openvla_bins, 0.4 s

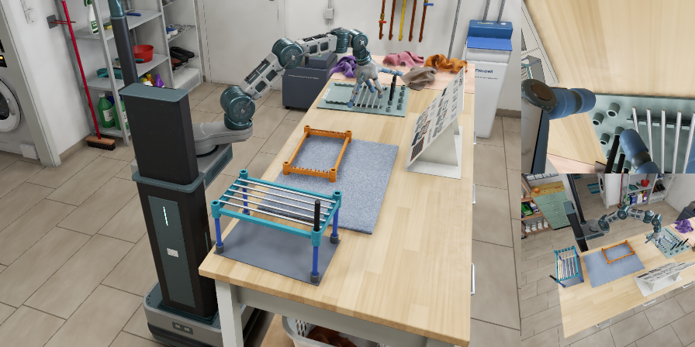R 486 -342 1929, 44 67 59, -30 -51 80, 40, tips 0 -29 157, 124 0 138, 0 30 157, -124 0 138. Base. Camera 1812, -4 -84 -55

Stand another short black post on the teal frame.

128 128 128 128 128 128 64 128 128 128 128 128 128 128 128 128 128 128 128 220 127 124
